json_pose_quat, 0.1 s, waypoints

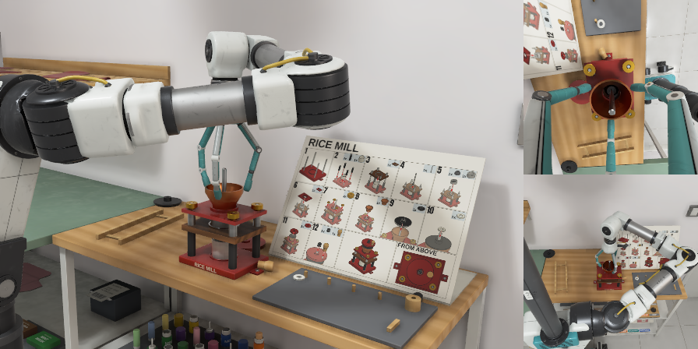R 426 -234 172, 0 0 -100, -77 63 0, 87, tips 0 -50 199, 43 25 200, -43 25 199. Base. Camera -531 -906 471, 83 50 -22, 52 -85 2
{"arm": {"position": [0.426, -0.234, 0.172], "rotation": [0.002, -0.429, 0.903, -0.001], "gripper": 0.087, "thumb": [0.000, -0.050, 0.199], "index": [0.043, 0.025, 0.200], "middle": [-0.043, 0.025, 0.199]}, "base": [0.000, 0.000, 0.000]}

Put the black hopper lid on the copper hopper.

{"arm": {"position": [0.426, -0.234, 0.178], "rotation": [0.003, -0.425, 0.905, 0.001], "gripper": 0.089, "thumb": [0.000, -0.051, 0.199], "middle": [-0.044, 0.025, 0.199]}}
